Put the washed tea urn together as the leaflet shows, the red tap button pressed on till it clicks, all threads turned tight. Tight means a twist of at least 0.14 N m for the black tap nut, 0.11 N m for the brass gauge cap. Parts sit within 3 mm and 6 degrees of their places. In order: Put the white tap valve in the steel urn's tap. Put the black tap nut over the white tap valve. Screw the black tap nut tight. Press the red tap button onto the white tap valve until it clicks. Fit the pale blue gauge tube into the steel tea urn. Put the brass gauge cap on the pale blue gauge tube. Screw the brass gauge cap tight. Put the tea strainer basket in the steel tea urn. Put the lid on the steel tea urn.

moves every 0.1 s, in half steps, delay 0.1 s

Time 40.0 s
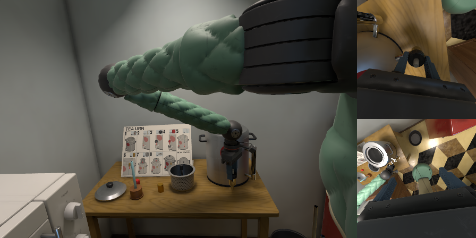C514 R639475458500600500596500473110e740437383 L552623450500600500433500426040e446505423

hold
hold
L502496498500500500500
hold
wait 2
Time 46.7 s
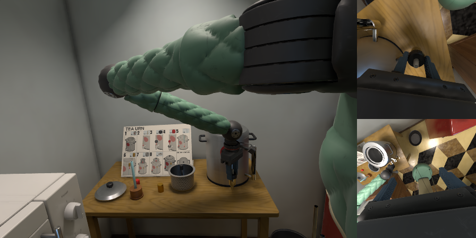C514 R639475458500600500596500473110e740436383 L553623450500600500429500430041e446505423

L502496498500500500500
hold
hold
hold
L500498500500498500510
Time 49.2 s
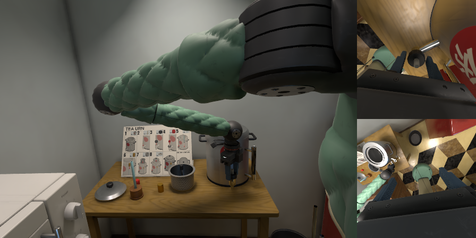C514 R639475458500600500596500473110e740437383 L552624450500600500569500572051e442519416

hold
hold
hold
L500498498500500500460
L500498498500500500460
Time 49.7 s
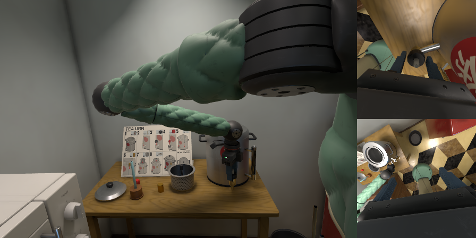C514 R639475458500600500596500473110e740437383 L552623450500600500561500579051e441519415

L502496498500500500460
L502496498500500500490
L502496498500516500490
L502496498502542500490
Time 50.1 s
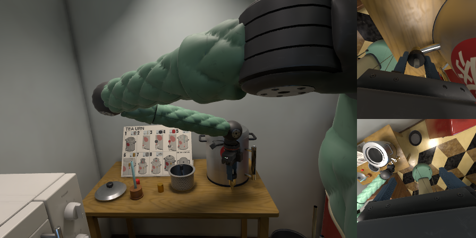C514 R639475458500600500596500473110e740437383 L552623450500600500561500579041e441519415

L502496498502570500500e510490513
L502496498500592500500
L502496498500604500500
L502496498500610500500e510488515
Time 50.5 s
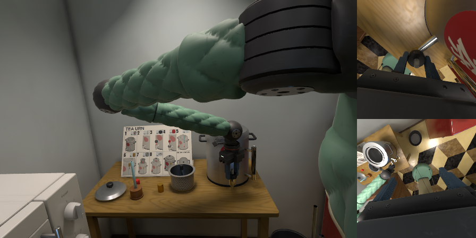C514 R639475458500600500596500473110e740436383 L552624450500600500590500543041e442517416

L502496498500608500500
L502496498500610500500
L500496498500610500500e515486516
L500496498500608500500
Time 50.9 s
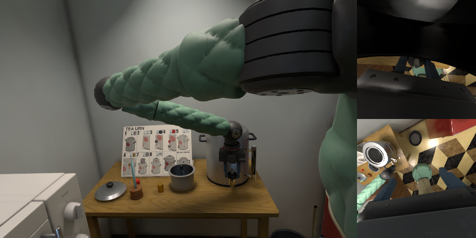C514 R639475458500600500596500473110e740437383 L552624450500600500593500464041e443515418

L500496498500608500500
L500496498500610500500e515486516
L500496498500608500500
L500496498500610500500
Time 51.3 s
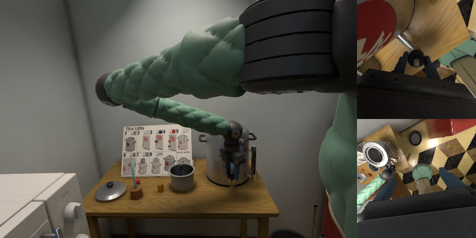C514 R639475458500600500596500473110e740436383 L553624450500600500540500408041e444511420

L500496498500608502500e513484516
L498496500500610502500
L500496500500598502500
L500496500500576502500e517488518
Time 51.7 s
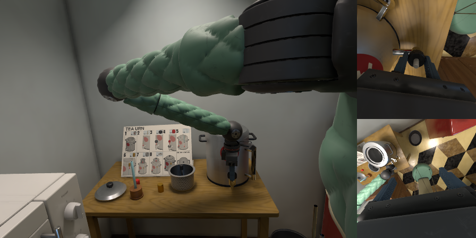C514 R639475458500600500596500473110e740436383 L553624450500600500461500408041e445507422

L498496500500548502500
L500496500500522502500
hold
hold
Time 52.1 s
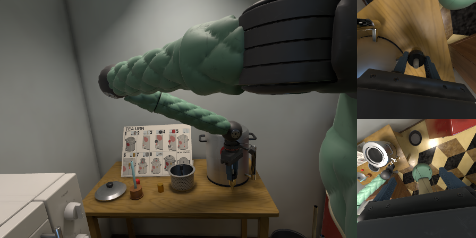C514 R639475458500600500596500473110e740437383 L553624450500600500429500430041e446505423

L502496498500500500500
hold
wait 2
L500496500500498500510
L500496500500492502500
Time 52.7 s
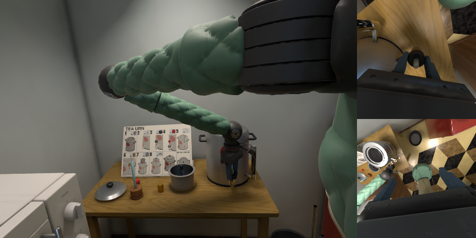C514 R639475458500600500596500473110e740437383 L553624450500600500428500430041e446505423

L500496500500470502500
L500498498500444500500
L499498496500418500500e502516500
L502496498500400500500
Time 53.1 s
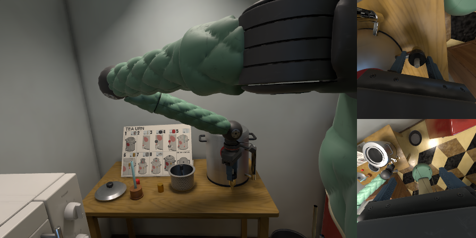C514 R639475458500600500596500473110e740436383 L552624450500600500445500417051e446507422

L502496498500394500500e502518500
L500498498500390500500
L502498498500388500500e502516500
L501498496500390500500
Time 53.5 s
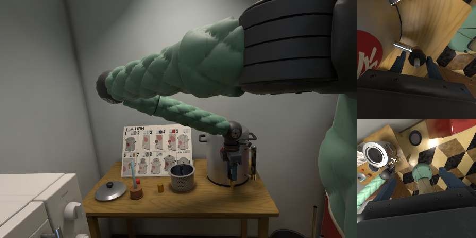C514 R639475458500600500596500473110e740437383 L552624450500600500517500402051e444510420

L502496498502392500500
L500498498500392500500e502520498
L500496498500390500500
L502496498500392500500e504514501
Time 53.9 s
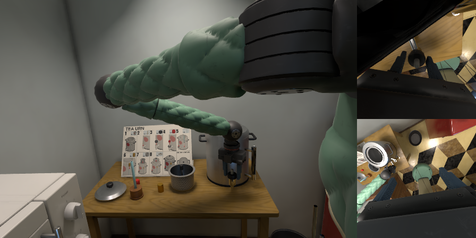C514 R639475458500600500596500473110e740437383 L552624450500600500584500445051e443514418

L501498496500392500500
L502496498500390500500
L502498498500390500500e504518499
L502498498502396500500
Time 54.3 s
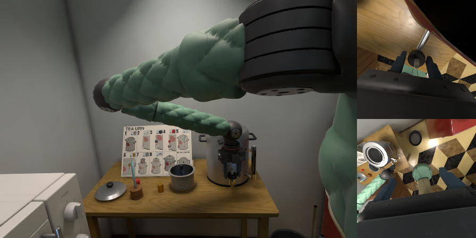C514 R639475458500600500596500473110e740437383 L552624450500600500597500523051e442517416

L502496498502414500500
L501498496500436500500
L502496498500466500500
hold
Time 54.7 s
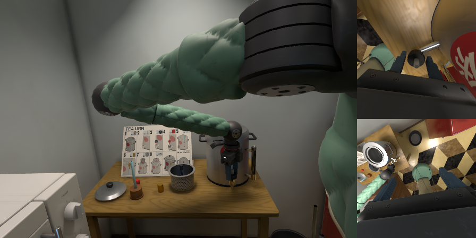C514 R639475458500600500596500473110e740436383 L552624450500600500565500576051e441519415

hold
hold
L502498498500500500460
L502498498500500500460
L500496498500500500460
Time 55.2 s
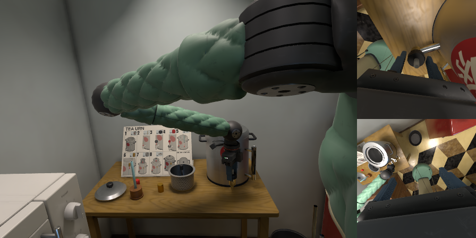C514 R639475458500600500596500473110e740436383 L552624450500600500561500579051e441520415

L500496498500500500460
L500496500500500500490
L502496500500500500490
L502496500500516500490e510494513
L502496500500542500500
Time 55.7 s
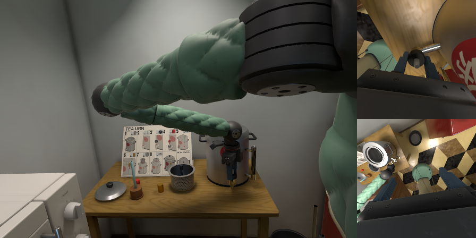C514 R639475458500600500596500473110e740436383 L552624450500600500561500579041e441520415

L502496500500570502500
L500496500500594502500
L500496500500606500500e513486516
L500496498500612502500
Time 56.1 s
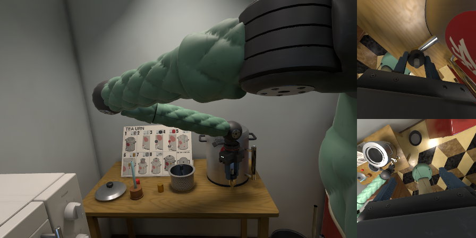C514 R639475458500600500596500473110e740436383 L552624450500600500590500544041e442518416

L500496500500610502500
L500496500500610500500e513486516
L500496500502610500500
L500496500502612502500
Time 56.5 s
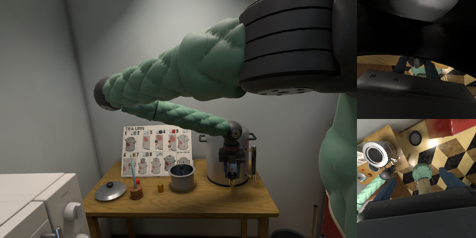C514 R639475458500600500596500473110e740437383 L552624450500600500594499466041e443514418

L500496500502610502500e513486516
L500496500500608500500
L500496500500610500500e515482518
L500496500502612500500
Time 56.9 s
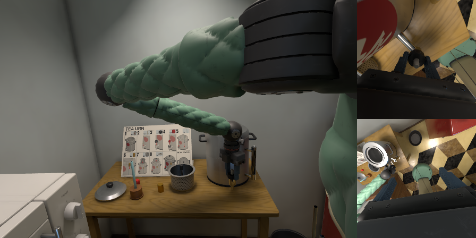C514 R639475458500600500596500473110e740437383 L552624450500600499541499409041e444511420

L500496500502610500500
L500496500502608500500e515484516
L500496500502598500500
L500496500502576500500
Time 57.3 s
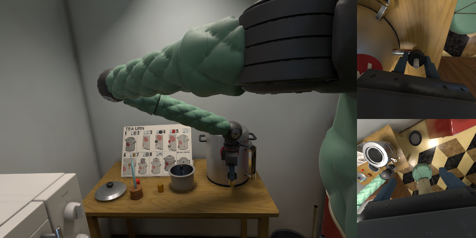C514 R639475458500600500596500473110e740437383 L552624450500600500461500408041e446508422

L500496500502550500500
hold
L500496500502506500500
hold
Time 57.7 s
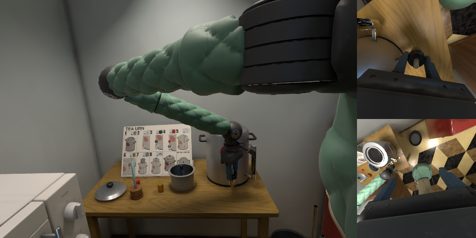C514 R639475458500600500596500473110e740436383 L552624450500600500429500429041e446506423

hold
L502496498500500500500
hold
hold
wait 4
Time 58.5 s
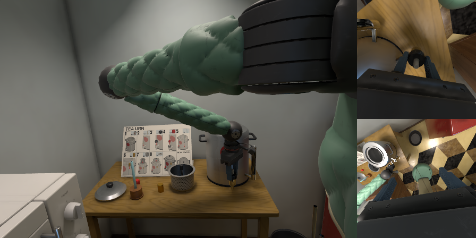C514 R639475458500600500596500473110e740437383 L552624450500600500429500430041e446506423

hold
L502496498500498500510
L500496500502494500500
L500496500502472500500
L500496498500444500500
L502498498500418500500e504518501
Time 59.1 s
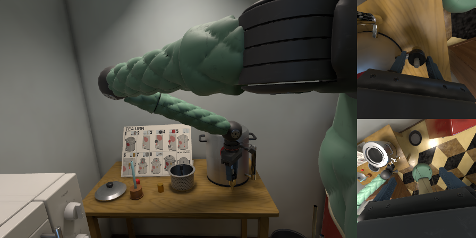C514 R639475458500600500596500473110e740436383 L552624450500600500439500420051e446507422

L502496498500400500500
L501498496500394500500e502518500
L502496498500392500500
L502496498500390500500
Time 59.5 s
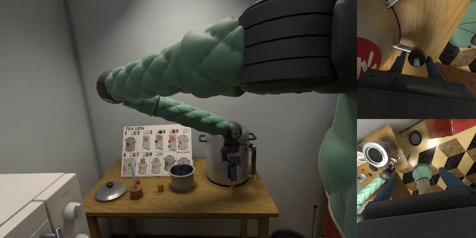C514 R639475458500600500596500473110e740437383 L552624450500600500507500400051e445510420

L500498498500390500500e502518498
L499498496500392500500
L502496498502390500500e502514500
L502498498500390500500
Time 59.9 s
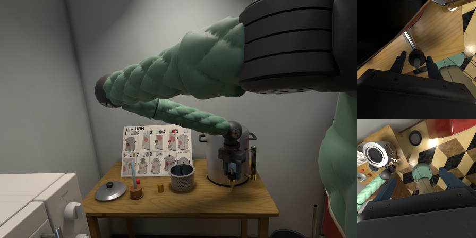C514 R639475458500600500596500473110e740436383 L552624450500600500577500437051e443513419

L502496500500392500500
L501498496500392500500e504518499
L501498496500390500500
L502496498500390500500
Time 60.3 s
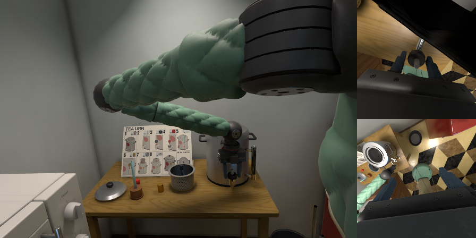C514 R639475458500600500596500473110e740437383 L552624450500600500599500511051e442516417

L500498498500392500500e504516499
L502496498502412500500
L502496498502436500500
L501498496500466500500
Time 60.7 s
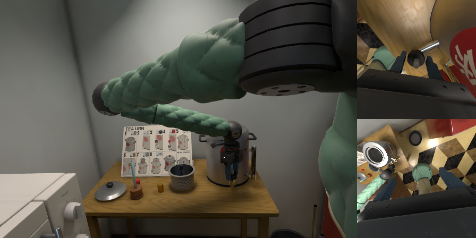C514 R639475458500600500596500473110e740436383 L552624450500600500569500573051e441519415

L502498498500488500500
hold
hold
L500496498500500500460
L500496498500500500460
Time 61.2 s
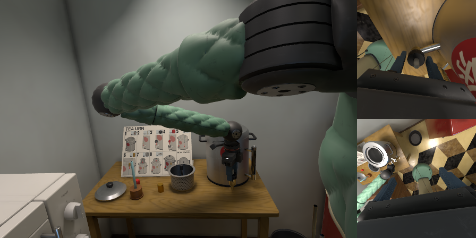C514 R639475458500600500596500473110e740436383 L552624450500600500561500579051e441520415

L502496498500500500460
L502496498500500500460
L502496498500500500490
L502496498500500500490
L502496498500516500490
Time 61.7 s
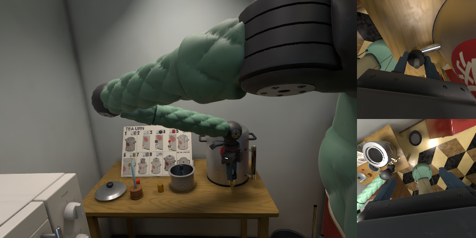C514 R639475458500600500596500473110e740436383 L552624450500600500561500579041e441520415

L502496498500542500500e510494513
L502496498500570500500
L502498498500592500500
L502498498500602500500e515492516
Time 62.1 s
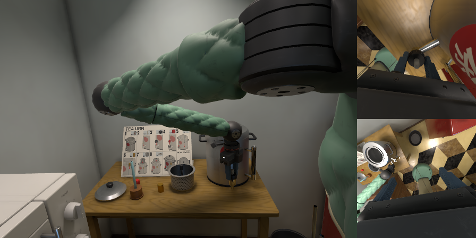C514 R639475458500600500596500473110e740437383 L552624450500600500581500559041e442519415

L502496498500608500500
L502496498500608500500e515486518
L502496498500608500500
L500496498502608500500
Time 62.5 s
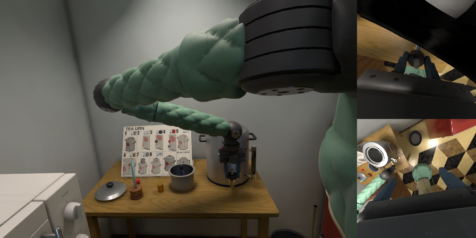C514 R639475458500600500596500473110e740436383 L552624450500600500599500485041e443516417

L500496498502608500500e512488514
L500496498500606500500
L500496498500606500500e515482518
L500496498500610502500
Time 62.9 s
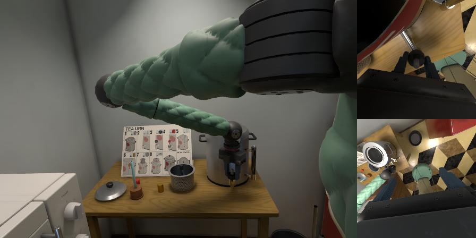C514 R639475458500600500596500473110e740437383 L553624450500600500560500420041e444513419

L500496498500610502500
L500496498500598500500
L500496500500578500500e512488514
L498496500500560500500
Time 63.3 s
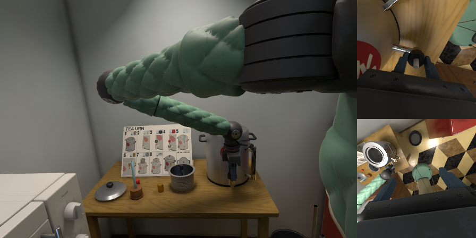C514 R639475458500600500596500473110e740436383 L553624450500600500487500401041e445510421

L500496500500550500500
L500496500500544500500
L500496500502542500500
L500496500502540500500e512492512
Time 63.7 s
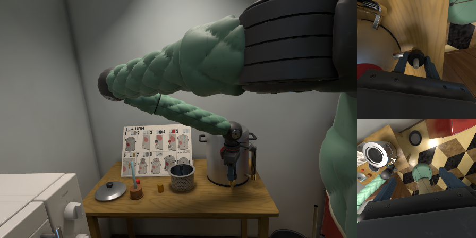C514 R639475458500600500596500473110e740436383 L553624450500600500450500414041e445508422

L500496500500534500500
L500496500502526500500
hold
hold
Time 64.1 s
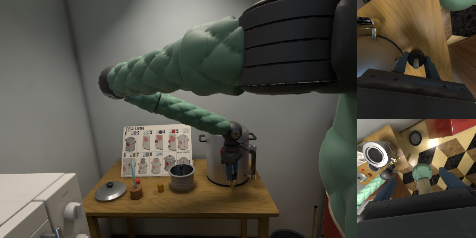C514 R639475458500600500596500473110e740437383 L553624450500600500430500429041e446506423

hold
L502496498500500500500
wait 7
L502496498500500500513
hold
